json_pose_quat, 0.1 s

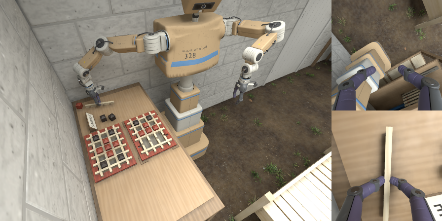R -149 -656 835, 4 13 -99, 97 -24 0, 6, tips 0 -11 146, 0 12 146. L 367 143 977, 0 0 -100, 88 -47 0, 45, tips 0 31 146, 0 -31 146. Base. Camera 874 -635 1718, -61 32 -73, 45 89 1
{"right": {"position": [-0.149, -0.656, 0.835], "rotation": [0.040, -0.786, -0.614, -0.055], "gripper": 0.006, "thumb": [0.000, -0.011, 0.146], "index": [0.000, 0.012, 0.146]}, "left": {"position": [0.367, 0.143, 0.977], "rotation": [0.002, -0.859, -0.513, 0.000], "gripper": 0.045, "thumb": [0.000, 0.031, 0.146], "index": [0.000, -0.031, 0.146]}, "base": [0.000, 0.000, 0.000]}

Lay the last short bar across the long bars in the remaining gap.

{"right": {"position": [-0.149, -0.656, 0.853], "gripper": 0.000, "thumb": [0.000, 0.008, 0.136], "index": [0.000, -0.015, 0.132]}}
